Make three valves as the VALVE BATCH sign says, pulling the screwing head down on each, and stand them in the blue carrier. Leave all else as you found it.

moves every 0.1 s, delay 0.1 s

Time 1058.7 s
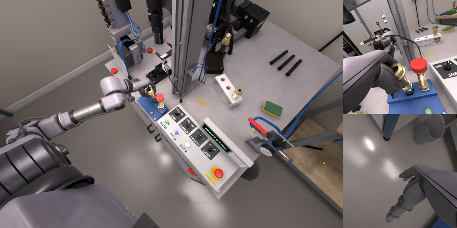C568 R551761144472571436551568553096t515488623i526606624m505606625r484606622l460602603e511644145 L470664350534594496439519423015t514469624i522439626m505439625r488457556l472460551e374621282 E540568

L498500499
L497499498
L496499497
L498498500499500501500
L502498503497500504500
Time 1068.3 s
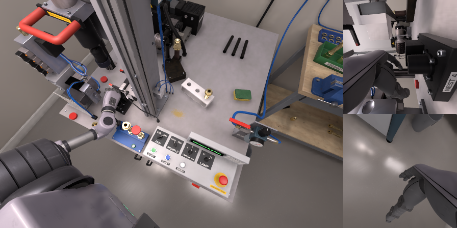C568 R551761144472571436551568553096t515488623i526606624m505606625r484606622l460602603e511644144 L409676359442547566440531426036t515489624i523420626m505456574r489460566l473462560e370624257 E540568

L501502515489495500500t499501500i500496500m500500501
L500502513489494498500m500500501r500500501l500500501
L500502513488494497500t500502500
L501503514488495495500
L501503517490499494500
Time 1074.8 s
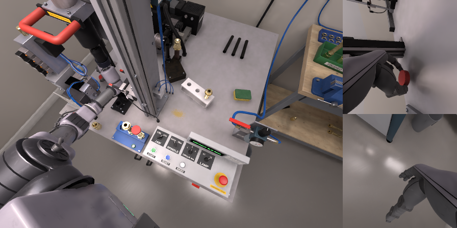C568 R551761144472571436551568553096t515488623i526606624m505606625r484606622l460602603e511644144 L386686395428569499499498400024t514481624i523428626m505455566r488458559l473461553e399633295 E540568

L503494502495516511500
L503494502495516512500
L503493502496515513500
L504493501497514514500t500494499m500501501l500500501
L505494500498514514500
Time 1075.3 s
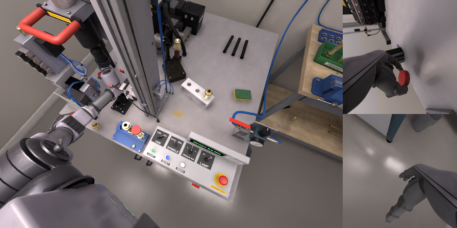C568 R551761144472571436551568553096t515488623i526606624m505606625r484606622l460602603e511644144 L387682397416552517472486405024t514481624i523428626m505455566r488458559l473461553e395633291 E540568

L506495499498514514500
L507494498498515514500
L508494496499515514500
L510494493499516513500
L512494490499516513500
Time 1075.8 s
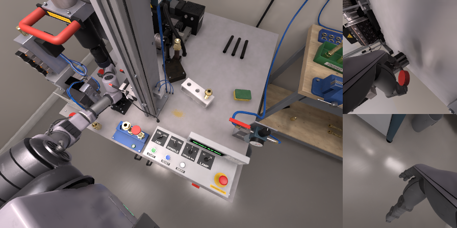C568 R551761144472571436551568553096t515488623i526606624m505606625r484606622l460602603e511644144 L391677397413530539453473416024t513481624i523428626m505456567r488458559l473461554e392633286 E540568

L515493486500516512500
L519493482502517510500t501492499i499508498m500499499l500499499
L520493476503515503500t501493500i500507499
L519494474503512494500t501492500i499508499r500500499
L517494476503507486500t502490499m500500499l500500499
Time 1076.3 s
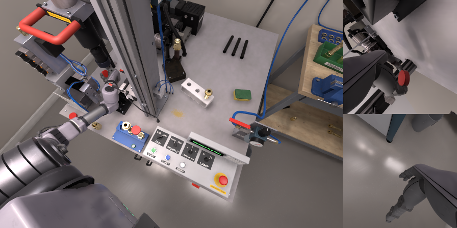C568 R551761144472571436551568553096t515488623i526606624m505606625r484606622l460602603e511644145 L400673389425514564436464432024t513481624i523429625m505456566r488458559l472461553e382631277 E540568

L514495480503502481500t502489498i500510498m500500498r500499498
L511496483503498479500t502488498i499511497r500499498l500499498
L510496485503496479500t501490498i499510497m500500498
L508497486502495480500t501492499i499509498r500500499
L507497486502495480500t502495499i500506499
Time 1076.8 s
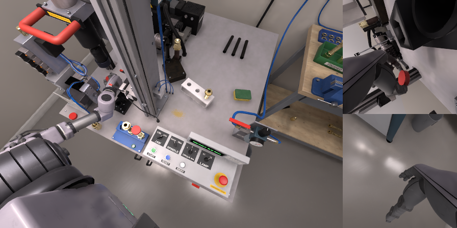C568 R551761144471571436551568553096t515488623i526606624m505606625r484606622l460602603e511644145 L408671378435533568426490433023t513480624i523429626m505455564r488457557l472460551e373624272 E540568

L506496486503495480500m500500502r500501501l500501502
L506496486503495481500r500501502
L505496484502496481500m500500503
L504495482502496482500
L503494478503497485500t501493499r500500501
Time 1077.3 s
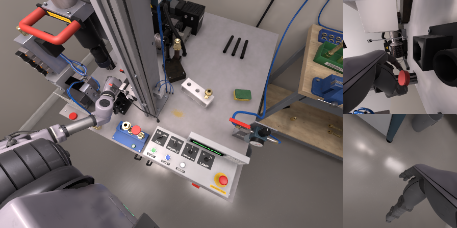C568 R551761144472571436551568553096t515488623i526606624m505606625r484606622l460602603e511644144 L412670370445553565434520427024t514481624i523429626m505456566r488458558l472461553e367618270 E540568

L502495473503498488500
L498497469504498495500
L495498466504498501500t501492499i500508498m500500499
L494497468501495506500t501491499i500509498r500500499
L494495470498493510500t501490499i499510498m500500498r500499498l500500499
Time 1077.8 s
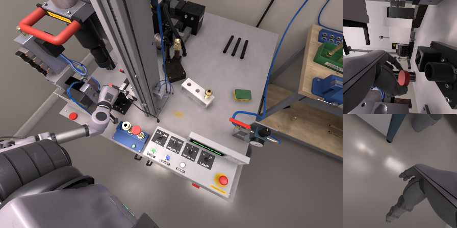C568 R551761144471571436551568553096t515488623i526606624m505606625r484606622l460602603e511644144 L412668355451557566442535427024t514481624i523429626m505456566r488458559l472461553e362612263 E540568

L494494474495492511500t501488499i499511498m500500498
L494493476493492511500t501492499i499507499m500500498
L495492477492492510500t502493499i500506499m500500499
L495491476490492509500t502494499m500500501r500501501l500500501
L495491476489493508500m500500502
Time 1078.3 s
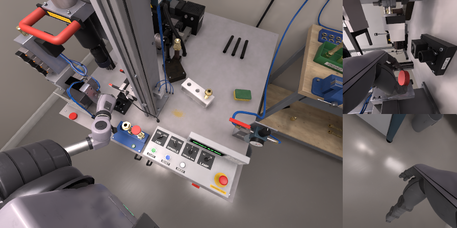C568 R551761144472571436551568553096t515488623i526606624m505606625r484606622l460602603e511644144 L408664340432551553448517417024t513481624i523429626m505456564r488457557l472461552e365618248 E540568

L495492479490494508500t501493499i499507498
L497495487493496505500t501494499i500506499r500500501
Lm500500501
hold
hold
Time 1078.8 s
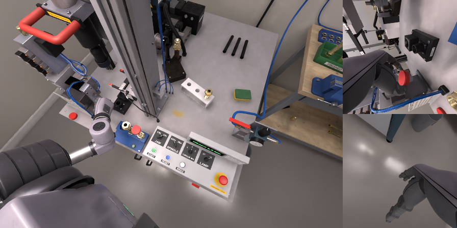C568 R551761144472571436551568553096t515488623i526606624m505606625r484606622l460602603e511644144 L406661331423551539454499411024t513481624i523428626m505456566r488458558l472461553e368621242 E540568

L500500500l500501501 B500499501
B499492506
B498480515
B498466526
B497453535
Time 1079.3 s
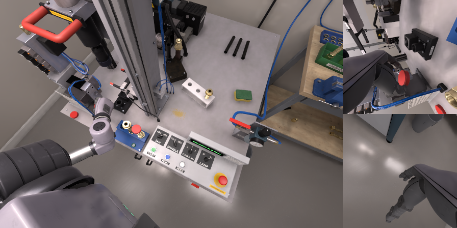C568 R550762145471571436551568553096t515488623i526606624m505606625r484606622l460602603e511644144 L405660331423550539454499411024t513481624i523428626m505456566r488458559l473461554e369621242 E540568

B497444542
B497440546
B497439547
B497443543
B497449539
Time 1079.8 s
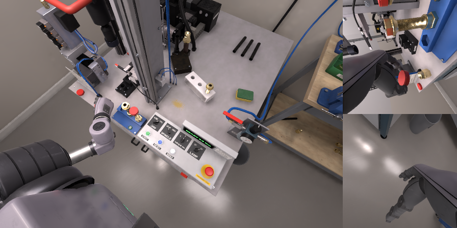C568 R551761144472571436551568553096t515488623i526606624m505606625r484606622l460602603e511644145 L406661331423551539454499411024t513481624i523428626m505456566r488458559l473461554e368621242 E540568

B497460531
B498473522
B499487510
hold
hold
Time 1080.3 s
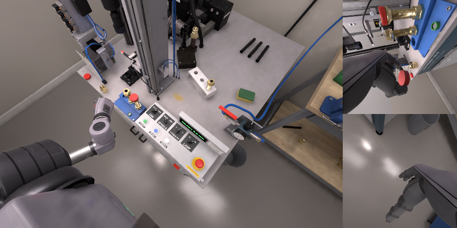C568 R551761144472571436551568553096t515488623i526606624m505606625r484606622l460602603e511644145 L406661330423551539454499411024t513481624i523428626m505456566r488458559l473461554e368621242 E540568

hold
hold
hold
hold
L508495506499498496500
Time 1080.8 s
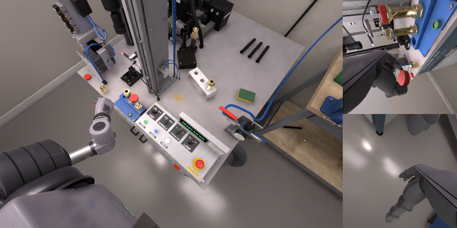C568 R551761144472571436551568553096t515488623i526606624m505606625r484606622l460602603e511644144 L406661331423551539454499411024t513481624i523428626m505456566r488458559l473461554e368621242 E540568

L517490512497497492500
L527483519495495488500
L532479524494493486500
L537478528492493486500
L540478530489494486500t502492499i500508498l500499499
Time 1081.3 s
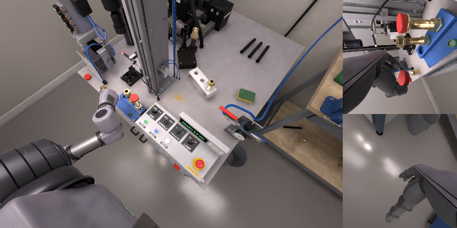C568 R551761144472571436551568553096t515488623i526606624m505606625r484606622l460602603e511644144 L416655338430565530461500408024t513481624i523428626m505456566r488458559l473461554e376630252 E540568

L539482528487496488500t502491499i499509498m500500499r500500499
L535488524485499491500t502492499i500508498
L528497518485501495500t501493500i499506499l500500499
L521505514487502497500t501492499i499508498
L513512508492501498500t501494499i500506499r500500501
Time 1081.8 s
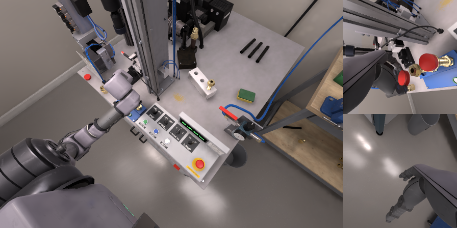C568 R551761144472571436551568553096t515488623i526606624m505606625r484606622l460602603e511644144 L436648350443582508465484408024t513481624i523429625m505456566r488458558l472461553e402642277 E540568

L505514503l500500501
L500510500m500500501
L500504500500501500500
L500500500
L500500500500500500500
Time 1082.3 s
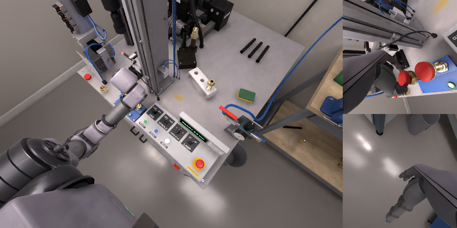C568 R551761144472571436551568553096t515488623i526606624m505606625r484606622l460602603e511644145 L439653352444583502463478410024t513481624i523429626m505456566r488458559l472461553e407644279 E540568

hold
L500502501
L499503502500499500500
L499503500
L498501497
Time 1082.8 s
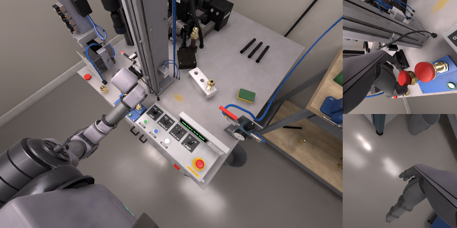C568 R551761144472571436551568553096t515488623i526606624m505606625r484606622l460602603e511644144 L439654353444583502464478409024t513481624i523429626m505456566r488458559l472461553e407644279 E540568

L498500495501500499500
L498500495503500499500
L498502495506500498500
L498503495510500496500t501493499i499508498
L498504496513500495500t501492499i499509498m500500499
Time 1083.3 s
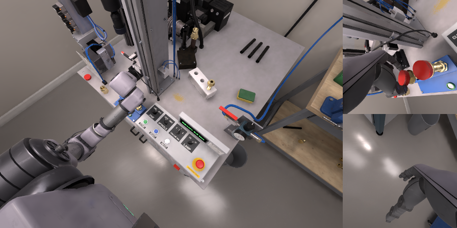C568 R551761144472571436551568553096t515488623i526606624m505606625r484606622l460602603e511644144 L438654351446584506464483408024t514481624i523428626m505456566r488458559l472461553e404644275 E540568

L498504496515500494500t501491499i499510498m500500498r500500499l500500499
L499505497513500495500t501490499i499511498r500500498l500499498
L499505499510500496500t501489498i499512497m500500498r500499498
L500506500t502488498i499513497r500499498
L500506501502501499500l500500499
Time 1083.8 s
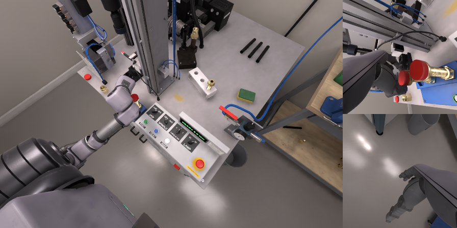C568 R551761144472571436551568553096t515488623i526606624m505606625r484606622l460602603e511644145 L438657350453585525464507407023t513480624i523429625m505456564r488458557l472460552e397643263 E540568

Lt502492499i499509498m500499499
L500502500500500500500t502490499i499510498
Lt503489499i499511498
Lt503487498i499512497
Lt502489499i499509498
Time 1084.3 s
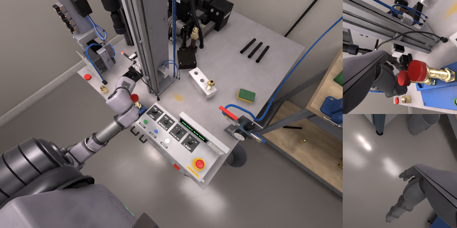C568 R551761144472571436551568553096t515488623i526606624m505606625r484606622l460602603e511644144 L438658351454585527463510408024t512481624i523430625m505455563r488457556l472460551e396643261 E540568

L500501500t501496499i500503499
L500499499500500500500t500501500i500499500
hold
Lt500501500i500499500
Lt500501500
Lt500503500i500498500
Lt501506500i501493500m500501503r500501502l500501502
L500499500t502505500i501492500m500501506r500502506l501502505
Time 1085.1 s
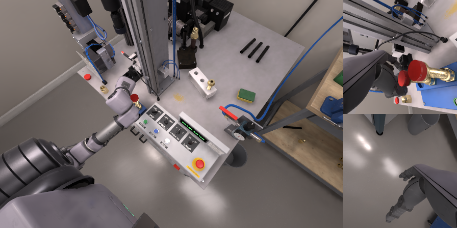C568 R551761144472571436551568553096t515488623i526606624m505606625r484606622l460602603e511644144 L438657350454585527463510408028t512484624i523427625m505455563r488457556l472460551e396643261 E540568

L500491500t502503500r500503507l501502506
L500483500m500500506r500502506l500501505
L495484503499497499500t501500500m500501505r500501504l500500504
L490490505498493498500m500501505r500500503
L482498508497488497500
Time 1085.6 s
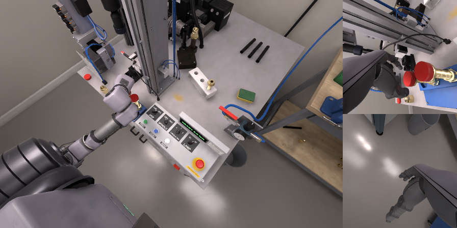C568 R551761144472571436551568553096t515488623i526606624m505606625r484606622l460602603e511644144 L438652351454585526465510407036t514488624i524419625m505456571r489460564l473462558e394642265 E540568

L476506511497483495500
L470512515497477492500
L467516517499472490500
L465518518501469489500
L466519517503468489500
